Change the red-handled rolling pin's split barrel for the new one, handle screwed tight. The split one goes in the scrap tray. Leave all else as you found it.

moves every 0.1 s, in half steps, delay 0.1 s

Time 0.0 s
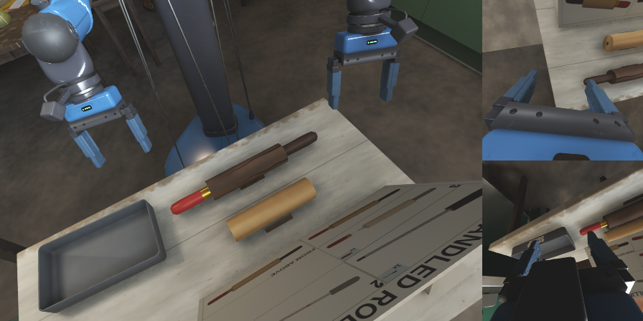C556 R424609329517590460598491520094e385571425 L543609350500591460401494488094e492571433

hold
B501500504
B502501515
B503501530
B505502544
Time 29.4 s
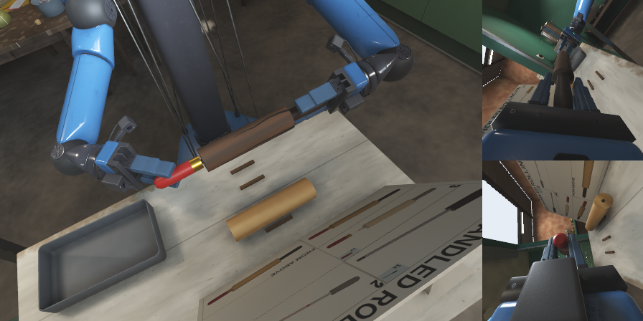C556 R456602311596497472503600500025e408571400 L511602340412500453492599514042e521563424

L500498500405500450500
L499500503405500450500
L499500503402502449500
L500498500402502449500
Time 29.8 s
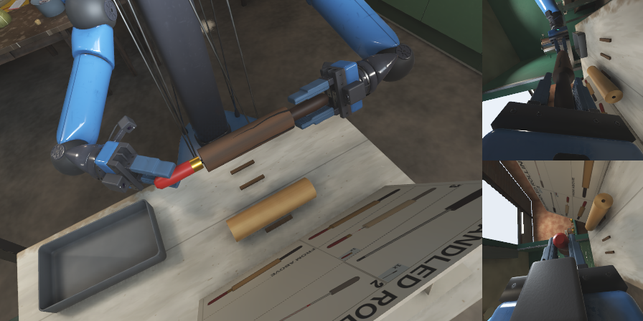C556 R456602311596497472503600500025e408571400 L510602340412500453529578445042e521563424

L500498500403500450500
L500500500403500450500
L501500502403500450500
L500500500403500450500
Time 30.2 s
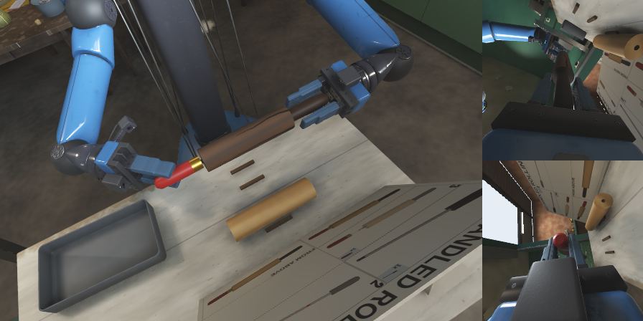C556 R456602311596497472503600500025e408571400 L511602340411500453546506412042e521563424

L498500501403500450500
L500498500403500450500
L501498502410500452500
L501498502445500470500
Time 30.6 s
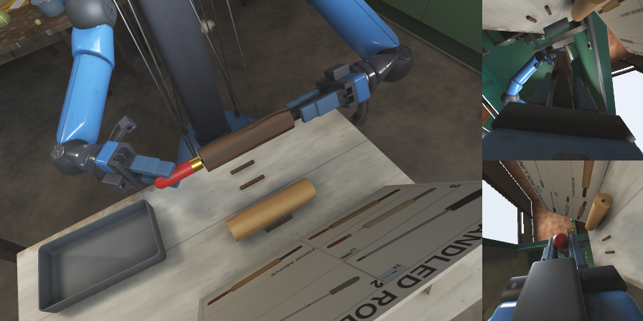C556 R456602311596497472503600500025e408571400 L511602340412500453534431436042e521563424

L498500501481500490500
hold
L500500500500500500460
L500498500500500500460
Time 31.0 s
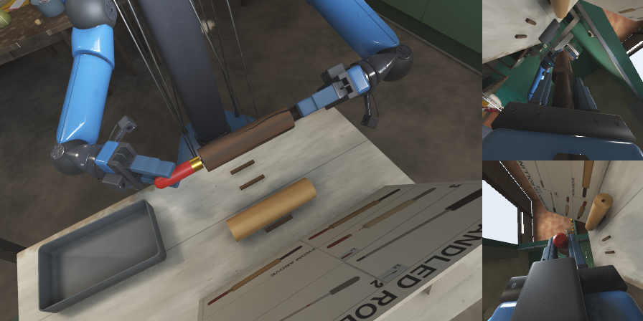C556 R456602311596497472503600500025e408571400 L511602340412500453527418449042e521563424

L501498502500500500460
hold
hold
L498500501500500500467
hold
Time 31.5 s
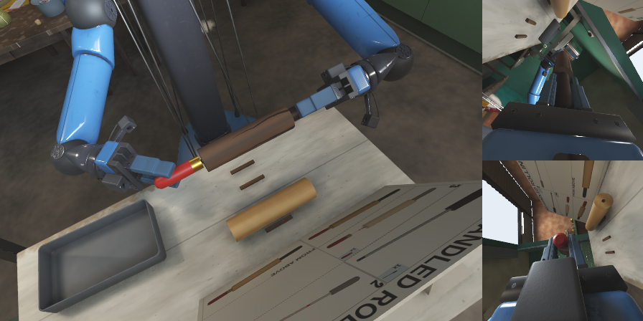C556 R456602311596497472503600500025e408571400 L511602340412500453527419449026e521563424

hold
L500498500508500503500
L500498500540500521500
L500500500578500540500
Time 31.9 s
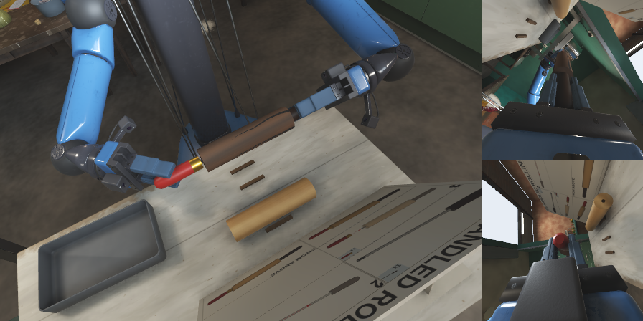C556 R456602311596497472503600500025e408571400 L511602340412501453529423443026e521563424

L498500501595500548500
L498498501597500550500
L498498501597500550500
L500500500597500550500
